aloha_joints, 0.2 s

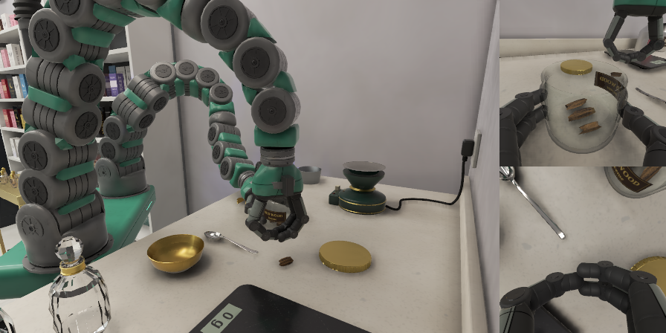R joints 22 7 0 26 1 19 -37, 511 -394 45, 0 0 -100, 97 26 0, 0, tips 0 -8 128, 12 2 129, -12 2 129. L joints -28 12 24 33 116 14 -107, 549 -240 25, 36 -90 -24, -93 -37 0, 85, tips 0 51 146, 12 -51 147, -12 -50 147. Camera 411 -890 317, 10 96 -25, 99 -11 -3
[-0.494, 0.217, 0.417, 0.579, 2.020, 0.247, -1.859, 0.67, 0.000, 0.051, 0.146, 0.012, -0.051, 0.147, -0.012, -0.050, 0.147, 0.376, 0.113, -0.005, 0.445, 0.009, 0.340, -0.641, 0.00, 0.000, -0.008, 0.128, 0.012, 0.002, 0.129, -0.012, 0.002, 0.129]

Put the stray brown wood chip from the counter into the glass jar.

[-0.493, 0.218, 0.417, 0.580, 2.020, 0.247, -1.860, 0.56, 0.000, 0.018, 0.141, 0.012, -0.026, 0.145, -0.012, -0.025, 0.145, 0.376, 0.113, -0.005, 0.445, 0.009, 0.340, -0.641, 0.00, 0.000, -0.008, 0.129, 0.012, 0.002, 0.130, -0.012, 0.003, 0.130]
